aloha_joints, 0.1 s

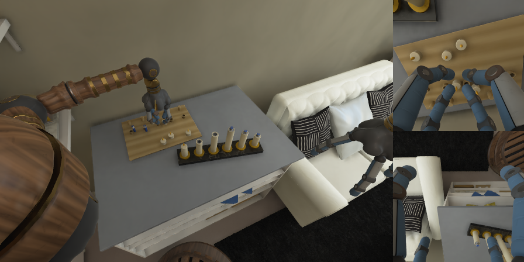R joints 68 98 -93 120 95 -83 -38, 584 -339 279, 2 -1 -100, 0 100 -1, 195, tips 0 -110 179, 109 0 179, 0 109 179, -109 0 179. L joints 72 77 -94 106 76 -90 22, 624 437 145, 0 -1 -100, -97 22 0, 27, tips 0 23 179, 24 0 179, 0 -23 179, -23 0 179. Torso joints 387. Base. Head 22 50. Camera 108 29 807, 59 24 -77, 37 -93 0
[1.249, 1.338, -1.634, 1.848, 1.332, -1.567, 0.380, 0.14, 0.000, 0.023, 0.179, 0.024, 0.000, 0.179, 0.000, -0.023, 0.179, -0.023, 0.000, 0.179, 1.179, 1.709, -1.617, 2.092, 1.650, -1.455, -0.662, 1.00, 0.000, -0.110, 0.179, 0.109, 0.000, 0.179, 0.000, 0.109, 0.179, -0.109, 0.000, 0.179, 0.387, 0.000, 0.000, 0.000, 0.384, 0.874]

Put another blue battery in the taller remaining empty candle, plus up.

[1.305, 1.336, -1.651, 1.797, 1.322, -1.541, 0.280, 0.14, 0.000, 0.023, 0.178, 0.023, 0.000, 0.178, 0.000, -0.023, 0.178, -0.024, 0.000, 0.178, 1.179, 1.711, -1.615, 2.091, 1.652, -1.457, -0.662, 1.00, 0.000, -0.110, 0.179, 0.109, 0.000, 0.179, 0.000, 0.109, 0.179, -0.109, 0.000, 0.179, 0.385, 0.000, 0.000, 0.000, 0.384, 0.874]
